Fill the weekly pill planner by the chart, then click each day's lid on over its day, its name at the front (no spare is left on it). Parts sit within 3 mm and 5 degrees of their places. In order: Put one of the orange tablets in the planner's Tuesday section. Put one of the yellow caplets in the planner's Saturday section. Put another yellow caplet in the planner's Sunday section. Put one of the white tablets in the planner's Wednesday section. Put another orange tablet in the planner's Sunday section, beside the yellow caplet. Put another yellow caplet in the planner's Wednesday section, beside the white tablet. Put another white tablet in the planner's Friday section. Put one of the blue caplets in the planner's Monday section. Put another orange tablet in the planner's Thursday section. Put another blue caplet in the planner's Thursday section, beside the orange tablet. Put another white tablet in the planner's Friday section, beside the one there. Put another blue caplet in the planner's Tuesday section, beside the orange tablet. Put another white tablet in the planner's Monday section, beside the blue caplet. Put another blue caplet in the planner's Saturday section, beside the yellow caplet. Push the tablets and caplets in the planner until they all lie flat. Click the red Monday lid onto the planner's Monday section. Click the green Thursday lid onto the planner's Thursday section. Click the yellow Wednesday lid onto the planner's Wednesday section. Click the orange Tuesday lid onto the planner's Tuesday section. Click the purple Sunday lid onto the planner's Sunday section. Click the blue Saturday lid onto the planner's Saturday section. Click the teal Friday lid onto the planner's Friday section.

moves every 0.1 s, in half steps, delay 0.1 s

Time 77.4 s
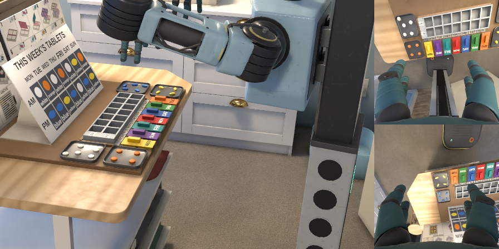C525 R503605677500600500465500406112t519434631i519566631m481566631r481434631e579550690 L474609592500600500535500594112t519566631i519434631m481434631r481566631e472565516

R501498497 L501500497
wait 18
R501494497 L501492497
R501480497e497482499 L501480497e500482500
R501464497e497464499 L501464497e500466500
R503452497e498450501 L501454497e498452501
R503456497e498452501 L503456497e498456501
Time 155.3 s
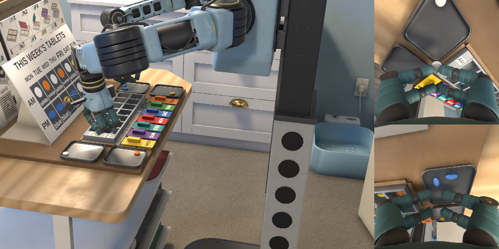C525 R459666675526596491531500595012t519486609i519515609m481514609r481485609e510599718 L451661576515598510445500584005t519511610i519489610m481492609r481507609e472582505

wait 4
L502500498
R502500498
hold
hold
hold
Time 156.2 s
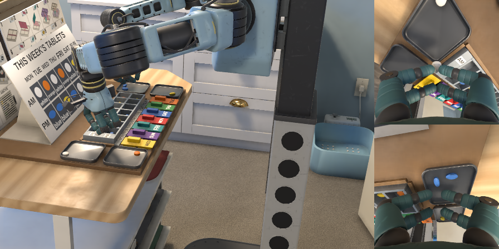C525 R459666675526596491531500595012t519486609i519515609m481514609r481485609e510599718 L451661576515598510445500583005t519511610i519489610m481492609r481507609e472582505

R502508502500490500500t500498500i500501500m500502500r500498500
R503516504500484500500
R503524504500484500500r500499500
R502526502i500501500
R502522502
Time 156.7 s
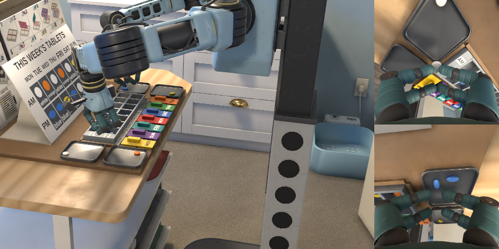C525 R460668675527596493525500597015t519484609i519515609m481516609r481484609e510600717 L451661576515598510445500583005t519511610i519489610m481492609r481507609e472582505

R502518502
hold
hold
hold
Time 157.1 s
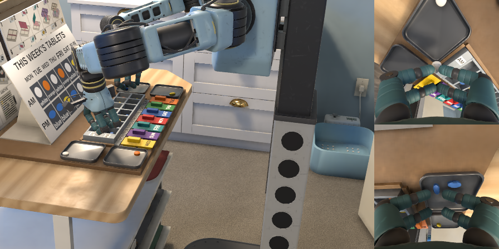C525 R460671675527596493523500597016t519484609i519516609m481516609r481484609e509601717 L451661576515598510445500583005t519511610i519489610m481492609r481507609e472582505

R502500500
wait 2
R502498498t500505500i500495500m500495500r500505500 L500500510500498500500
L498502523
R500498498t500505500i500495500m500495500r500505500 L492504548
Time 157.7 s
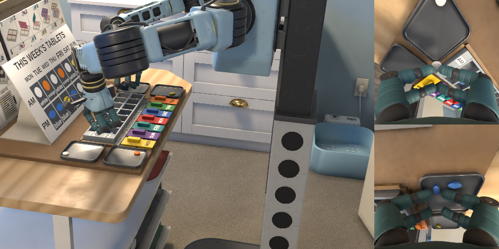C525 R460671675527596493523500597011t519486609i519514609m481514609r481486609e509601717 L451661577515598510445500583005t519511610i519489610m481492609r481507609e472582505

Rt500505500i500495500m500495500r500505500 L489508571e455502563
Rt500505500i500495500m500495500r500505500 L486512588
Rt500505500i500495500m500495500r500505500 L487514594500500500500
Rt500500499i500501500m500495500r500505500 L490514579
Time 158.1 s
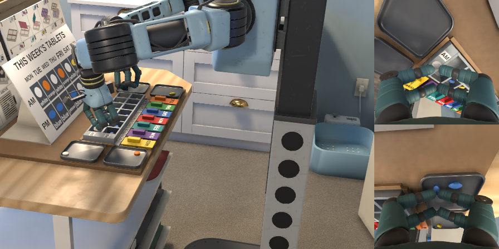C525 R459671675527596493523500597001t519492610i519509609m481508609r481492609e509601716 L449663588515598510444500583005t519511610i519489610m481492609r481507609e466582513

Rt500501498i500498498m500499498r500500499 L494514558
L498510533
Rt500502499i500497498m500499498r500501498
Ri500497499
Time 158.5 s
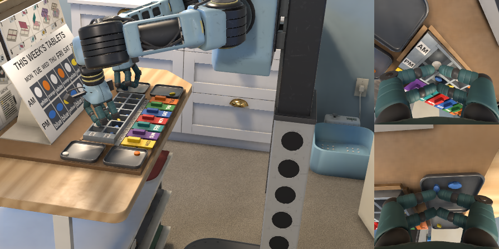C525 R459671675527596493523500597001t519492609i519509609m481507608r481493609e509601717 L447665597515598509444501583005t519511610i519489610m481492609r481507609e461584522

hold
R504494499
R504486501
R506474499500506500500
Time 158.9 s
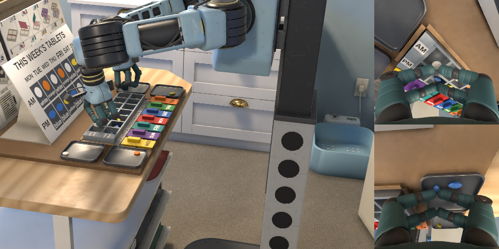C525 R459671675527596493523500597001t519492609i519509610m481507608r481493608e509601717 L447665597515598510444500583005t519511610i519489610m481492609r481507609e461584523

R509462494500512500500
R521458482500524500500
R535460469500538500500
R553470454500556500500
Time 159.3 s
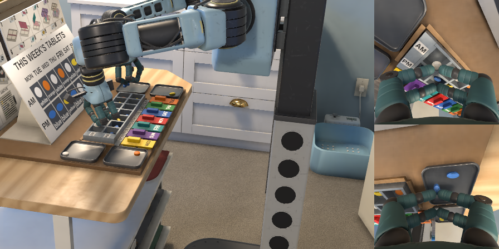C525 R461666674526596492531500595001t519492609i519509610m481507608r481493608e511599718 L447665597515598510444500583005t519511610i519489610m481492609r481507609e461584523

R567482441500572500500
R575490433500584498500
R576496427500590498500
R569498418500594498500
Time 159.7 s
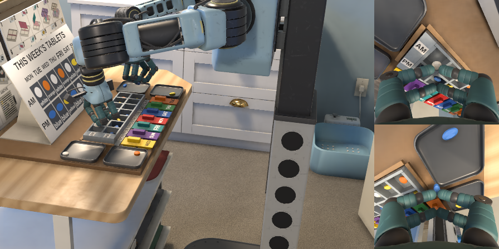C525 R471663665520596483564500577001t519492609i519509610m481507608r481493608e517599722 L447665597515598510444500583005t519511610i519489610m481492609r481507609e461584523

R554500407498594498500
R526498398498594498500
R499498394498594498500
R467498406498592498500e453526464
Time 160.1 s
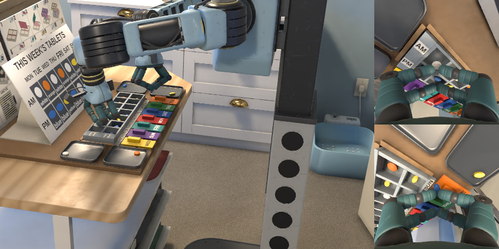C525 R478663651510596475593500536001t519492609i519509610m481507608r481493608e521601724 L447665597515598510444500583005t519511610i519489610m481492609r481507609e461584523

R443500423498586500500e448526459
R431502447498572500500
R431504466498558500500
R442506482500540502500
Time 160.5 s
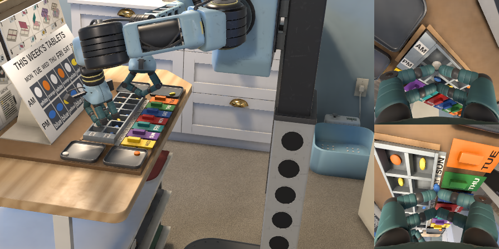C525 R469663639499596473600499493001t519492609i519509610m481507608r481493608e514606718 L447665597515598510444500583005t519511610i519489610m481492609r481507609e461585523

R458508491500526502500
R475506496500514502500
hold
hold
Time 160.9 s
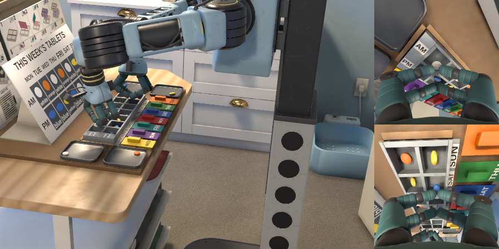C525 R462664637495596473598499478001t519492609i519509610m481507608r481493608e510607714 L447665597515598510444500583005t519511610i519489610m481492609r481507609e461585523

hold
R502500500
hold
R502502500 L500500500
R502508500 L500508500
R502514500 L502514500
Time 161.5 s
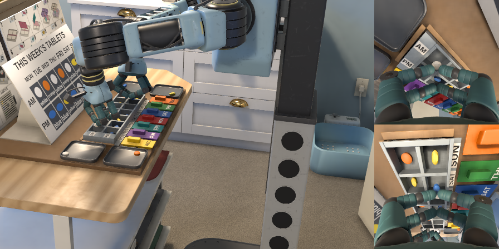C525 R462665637494596473597500478001t519492609i519509610m481507608r481493608e510608714 L447665597515598510444500583005t519511610i519489610m481492609r481507609e461585523

R502518500 L502520500
R502518500 L502518500
R502514500500500502500 L502514500
R502510500 L502508500
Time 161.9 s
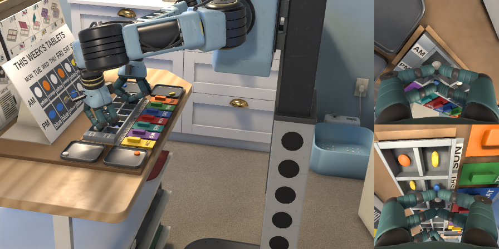C525 R462667637494596473597500478001t519492609i519509610m481507608r481493608e510609714 L447668597515598510444500583005t519511610i519489610m481492609r481507609e461586523

L502504500502500500500
hold
hold
hold
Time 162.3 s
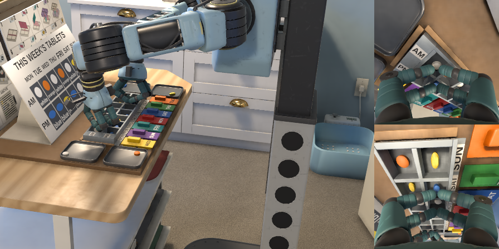C525 R462668637494596473597500478001t519492609i519509610m481507608r481493608e511609713 L447669597515598510444500583005t519511610i519489610m481492609r481507609e461587523

Rt500501500r500501500 Lt500498499i500503499
R502498498i500499499m500499500r500501500 L504500501t500499500i500501500
Rt500499500i500501500m500501500r500499500 Lt500501500i500499500m500499500r500501500
Rt500497500i500504500m500503500r500497500 L504498501t500504500i500497500m500496500r500504500
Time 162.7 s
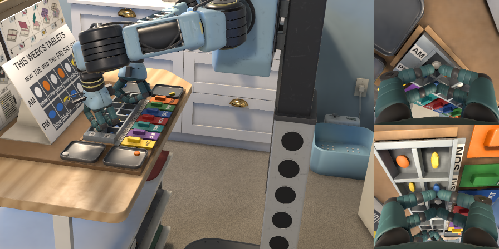C525 R462668637494596473597500478001t519492610i519509610m481507609r481493609e511609713 L447669597515598511444500583006t519511610i519489611m481492609r481507609e461587523

R502492500t500494500i500506500m500506500r500494500 L502492500t500505500i500495500m500495500r500505500
R502486502m500506500r500494500 L500484498500498498500t500503499i500497499m500495500r500506500
R506474509498500498500i500502499 L501474494500492498500
R512464520495500497500 L504466489499486494500m500498500
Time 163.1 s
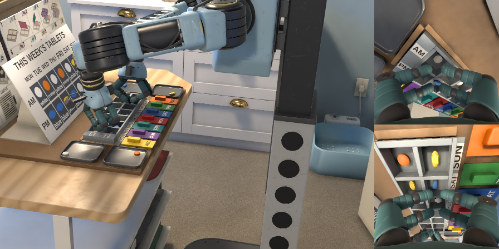C525 R462667637494596473598500478012t519487609i519514610m481512609r481488609e510609713 L447668597516598511444500583013t519515609i519485610m481487609r481513609e461586523

R523458547491498496500 L512462475500472490500i500500499
R536456573484498493500 L520462462503458485500
R549456603480498489500 L526462444507442481500
R561458621475498488500 L532462431510430476500
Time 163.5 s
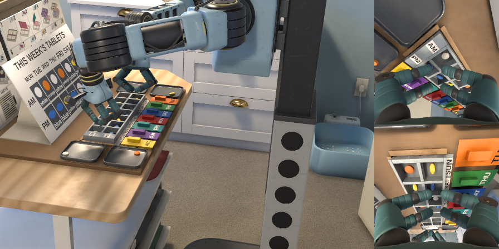C525 R465661645496595468598497478012t519486609i519514609m481514609r481486609e515605719 L449662593519597514432502573013t519515609i519485609m481486609r481514609e463584518

R560462619477498488500 L535464423513424473500e575490399
R554466606480498489500 L534468421515424473500e587490399
R539474580484498493500 L531472427516432477500
R526482556491498494500 L527478436513444481500
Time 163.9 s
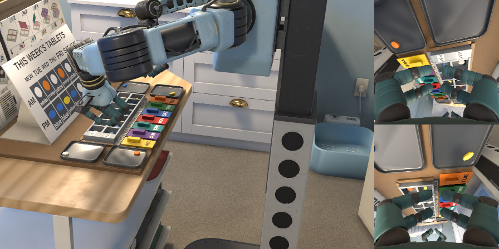C525 R474655662502590457597489480012t519486609i519514609m481514609r481486609e533596729 L454656582522593530409509541013t519515609i519485609m481486609r481514609e474583503

R516490534 L520482452510460488500
L514488465506474491500
L511492480
hold
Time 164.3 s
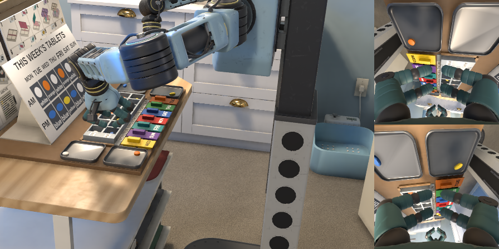C525 R477653668504589455597486481012t519486609i519514609m481514609r481486609e539592732 L457654575521589540403513521013t519515609i519485609m481486609r481514609e486582493

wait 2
L502500500500500500500
hold
Lt500500501m500499501r500500501
Lt500505508i500495508m500494508r500506508
Lt500520519i500479519m500478519r500521519
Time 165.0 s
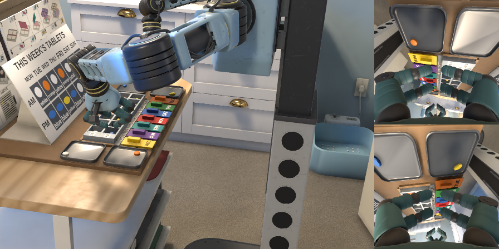C525 R477653668504589455597486481012t519486609i519514609m481514609r481486609e540592732 L457654574521589540403514519013t519515609i519485609m481486609r481514609e487582492

Lt500537521i500461522m500460522r500540522
Lt500543513i500459515m500459515r500541515
Li500467504m500467504r500533504
Lt500515499m500482499r500518499
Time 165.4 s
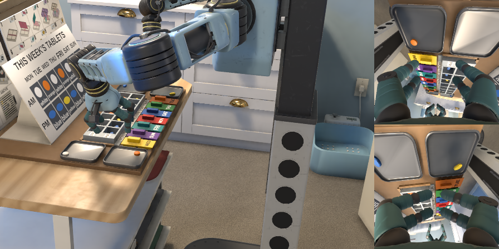C525 R477653668504589455597486481012t519486609i519514609m481514609r481486609e540592732 L457654574521589540403514519082t519551632i519452632m481452632r481548632e487582492

hold
hold
Rt500499500i500500501m500501501r500499501
Rt500494507i500506508m500506508r500494508
Rt500479518i500521519m500522519r500478519
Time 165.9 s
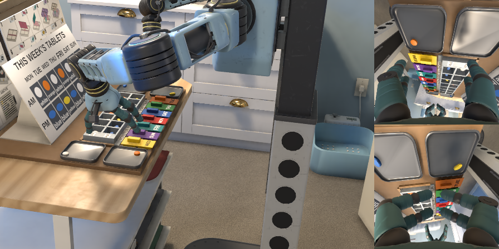C525 R477653668504589455597486481012t519486609i519514609m481514609r481486609e540592732 L457654574521589540403514519112t519565631i519435631m481434631r481566631e487582492

Rt500462521i500540521m500540521r500460521
Rt500457513i500541515m500541515r500459515
Ri500533505m500533505r500467505
Rt500485499
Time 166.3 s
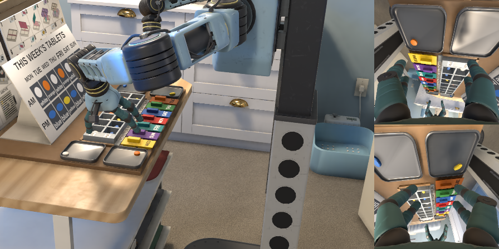C525 R477653668504589455597486481083t519449632i519548632m481548631r481452631e540592732 L457654574521589540403514519112t519565631i519435631m481434631r481566631e487582492

hold
Ri500503499
hold
L502498510
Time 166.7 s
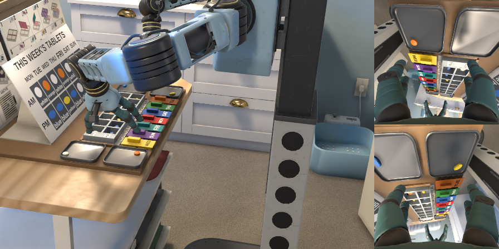C525 R477653668504589455597486481112t519434631i519566631m481566631r481434631e540592732 L457654574521589540403514519112t519565631i519435631m481434631r481566631e487582492

L502500522
L503502548
L503506573
L502512589502498502500
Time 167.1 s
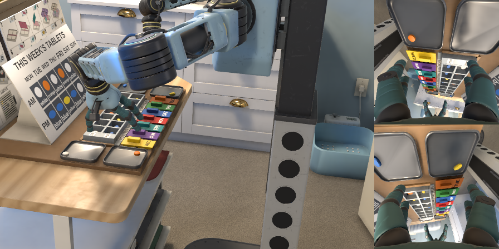C525 R477653668504589455597486481112t519434631i519566631m481566631r481434631e540592732 L457654578521589540403514519112t519565631i519435631m481434631r481566631e485582493

L503516593
L504518577e447508552
R502500498 L506520554
R500500488 L503526528
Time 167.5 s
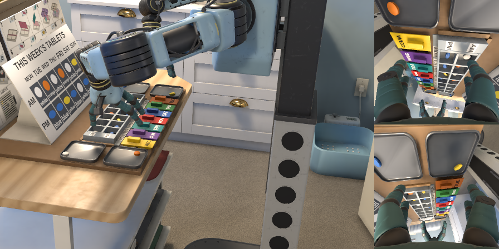C525 R477653668504589455597486481112t519434631i519566631m481566631r481434631e539592732 L457656592521589541403514519112t519566631i519435631m481434631r481566631e475584501

R495500472 L502530512
R488500443 L503530504
R478502414 L502526500
R468504382 L504516499
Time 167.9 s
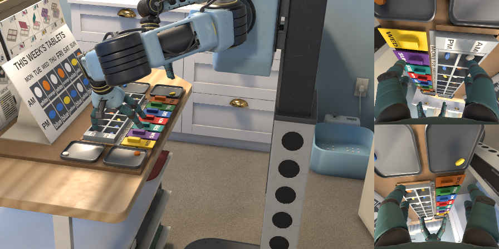C525 R475653663504589455597486481112t519434631i519566631m481566631r481434631e537594731 L458661594521589541403514519112t519566631i519435631m481434631r481566631e472585504

R462504357e393554448 L508508499
R459504341e379554428 L510502498
R458504335498502502500e379548416 L510500498
R462508346 L508500499
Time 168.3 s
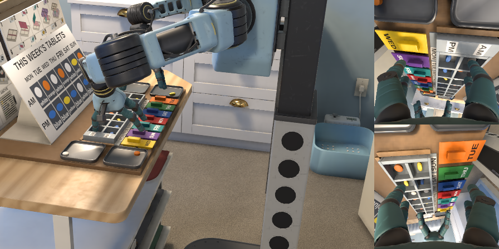C525 R468655638505589455597485481112t519434631i519566631m481566631r481434631e517604720 L459662594520589541403513519112t518566631i519435631m481434631r481566631e473586504

R468512368
R478516402 L504492499
R486520435 L504484501
R494526467 L502474502
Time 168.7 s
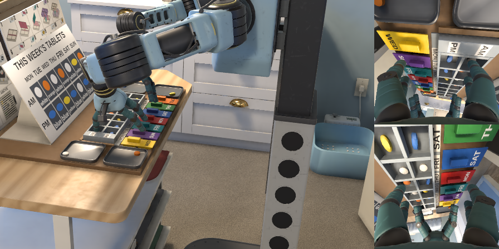C525 R464657622504589455597486481112t519434631i519566631m481566631r481434631e507608711 L459662594520589541403513519112t518566631i519435631m481434631r481566631e473586504

R497532484 L504470501500502500500
R499530496 L512476498500504500500
R502526500 L521486494500508500500
R504516497 L536494487500516500500
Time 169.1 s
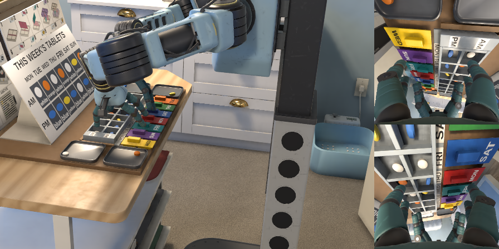C525 R463661619504589454597486481112t519434631i519566631m481566631r481434631e505611707 L460658594521589541403513520112t519566631i519435631m481434631r481566631e473585503

R505508493 L549498481500524500500
L549498479500524500500
R503500495 L542500484500520500500
R504492497 L526512489
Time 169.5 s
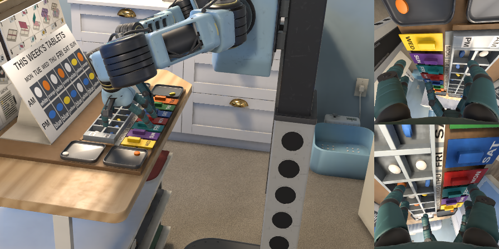C525 R464663618503589454597487481112t518433631i519566631m481566631r481434631e505612706 L466658591525589539406513530112t519566631i519435631m481434631r481566631e475585501

R502484500 L515524495
R502474500 L508528499
R504470501 L504524499
R512476500
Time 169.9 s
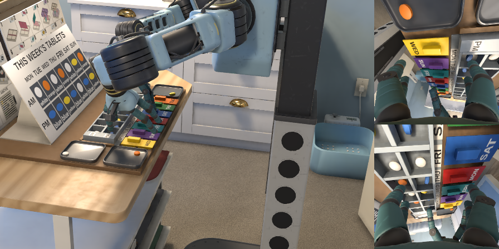C525 R464660618503589454597486480112t518434631i519566631m481566631r481434631e504611706 L469661590526589538407513534112t519566631i519435631m481434631r481566631e476586501

R524486498 L502508502500496500500
R544494494 L503502506500482500500
R559498489 L503500514500466500500e503494495
R559498489 L504500522500452500500
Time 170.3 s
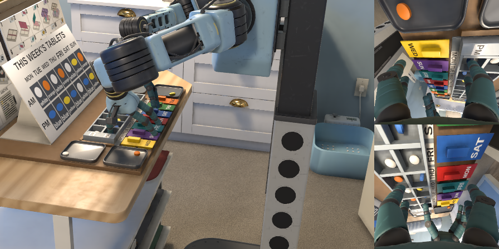C525 R467658617503589454597487480112t518434631i519566631m481566631r481434631e505610708 L469663590525589539405514529112t518566631i519435631m481434631r481566631e476586501

R549500491 L505500530500450500500
R531508494 L507500525500462500500
R518514497
R508514501
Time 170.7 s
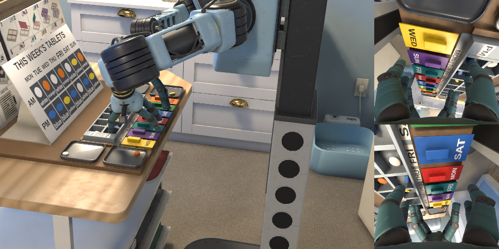C525 R475659616503589454597487480112t518434631i519566631m481566631r481434631e508611709 L469663594514589543401513505112t518566631i519435631m481434631r481566631e476586501

hold
hold
R502502500
hold
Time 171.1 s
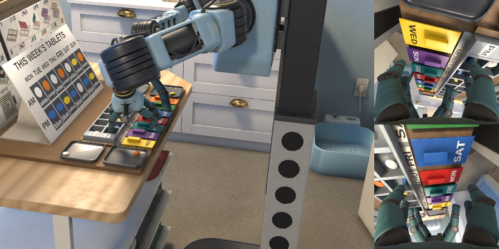C525 R475660616503589454597486481112t518434631i519566631m481566631r481434631e508612709 L469663595514589544401513504112t518566631i519435631m481434631r481566631e476586501

R502500500
L502498500
R502504500 L502492500
R502508500 L502484502
R502510500 L502474502
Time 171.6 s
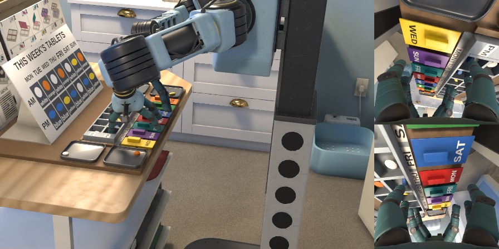C525 R475660616503589454597486481112t518434631i519566631m481566631r481434631e508612709 L469662595514589544401513504112t518566631i519435631m481434631r481566631e476586501

R500506502 L500470502
R498502502 L495476507500504500500
R495502505 L487486517500508500500
R493502505 L475494529500516500500
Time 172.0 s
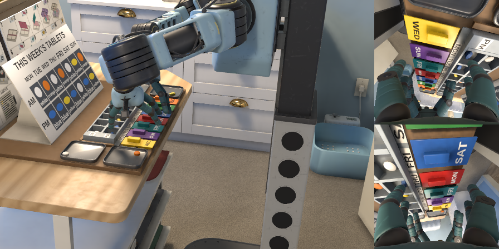C525 R475662616503589454597486481112t518434631i519566631m481566631r481434631e508612709 L469658595514589544401513504112t519566631i519435631m481434631r481566631e477585500

R491504508 L465498541500522500500
L465498541500522500500
R497500505 L472500534500518500500
R500494502 L482510522
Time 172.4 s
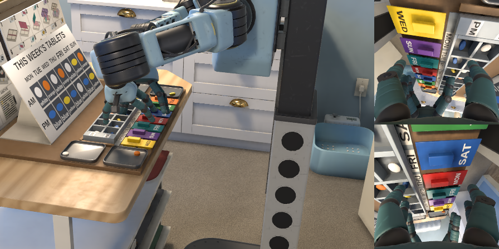C525 R473662617503589454597486481112t518434631i519566631m481566631r481434631e508612709 L464658600519589542402514514112t519566631i519435631m481434631r481566631e471585506

R502486500 L492522512500506502500
R502478500 L499528504
R502474502 L500524502
R496478509 L501516504500500500500
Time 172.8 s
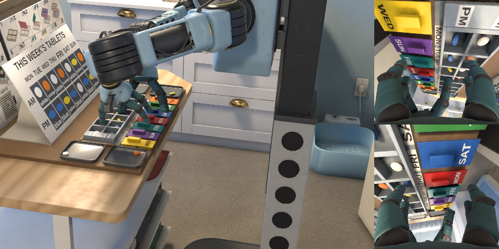C525 R473661617503589454597486481112t518434631i519566631m481566631r481434631e508612709 L462661603520589541403514519112t519566631i519435631m481434631r481566631e468587510

R489486518 L499508508
R476494537 L498502511
R467498551 L496500511
R467500551 L497500509
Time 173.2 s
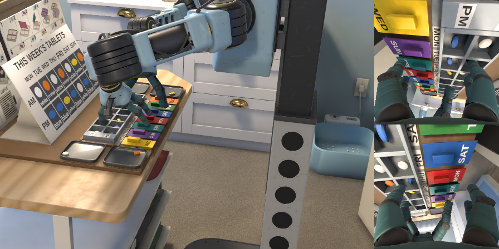C525 R472658619503589454597486481112t518434631i519566631m481566631r481434631e508610710 L461663603521589541403514519112t519566631i519435631m481434631r481566631e468588511

R473502541 L499498506
R482512526 L500492502
R492522514 L502484500
R499528504 L502474500
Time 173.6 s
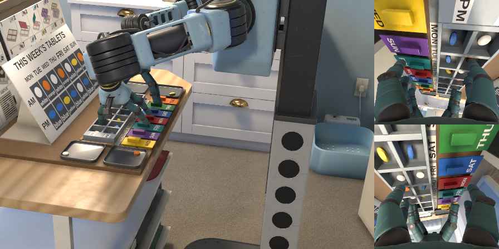C525 R467659626503589454597486481112t518434631i519566631m481566631r481434631e510609713 L461662605520589541403514519112t519566631i519435631m481434631r481566631e467588512

R500524502 L504470499
R501516504 L513476502500494500500e500484498
R499508508 L523486504500488500500
R498502511 L541494511500476500500
